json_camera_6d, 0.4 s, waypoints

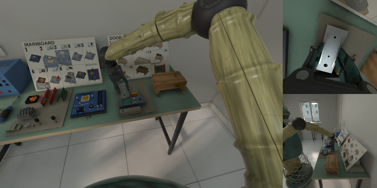R -118 -39 790, 24 68 70, 94 -33 0, 46. Camera 1342, 0 -73 -68
{"arm": {"position": [-0.118, -0.039, 0.790], "rotation": [-0.228, -0.659, 0.716, 0.945, -0.328, -0.001], "gripper": 0.046}}

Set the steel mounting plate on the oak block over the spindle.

{"arm": {"position": [-0.099, -0.070, 0.765], "rotation": [-0.378, -0.625, 0.684, 0.902, -0.414, 0.120], "gripper": 0.036}}
